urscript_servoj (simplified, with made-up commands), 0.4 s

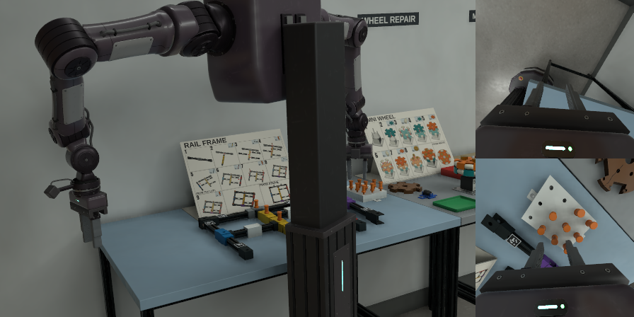R joints 11 90 -88 70 -14 20 -25, 134 -670 88, 0 0 -100, -94 -35 0, 44. L joints 57 84 -99 111 -50 -17 10, 300 394 152, 0 0 -100, 98 -17 0, 44. Torso joints 901. Base. Camera -786 1098 602, 63 -74 -21, -77 -64 -6
right: servoj([0.1919, 1.5709, -1.5323, 1.2147, -0.2441, 0.3429, -0.4375])
right: rq_move(153)
left: servoj([0.9930, 1.4739, -1.7287, 1.9288, -0.8789, -0.2883, 0.1807])
left: rq_move(152)
set_torso([0.901])
set_base([0.000, 0.000, 0.0000])

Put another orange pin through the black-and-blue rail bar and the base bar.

right: servoj([0.1812, 1.4822, -1.5331, 1.1175, -0.2345, 0.3546, -0.4394])
right: rq_move(169)
set_base([0.000, 0.000, 0.0002])
